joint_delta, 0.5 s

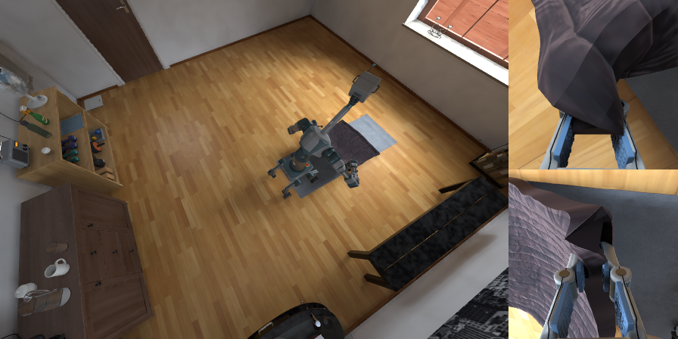R joints 60 55 -59 100 42 -61 132, 549 -317 321, 27 1 -96, -96 -7 -27, 14. L joints 33 28 -8 95 -150 68 148, 560 329 295, 37 -10 -92, -63 -76 -17, 9. Torso joints 12. Base. Camera -823 -533 2246, 17 37 -91, 87 -49 -3

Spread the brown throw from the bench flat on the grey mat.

R433460463415441585515495 L471474484395498423460497 B500500500
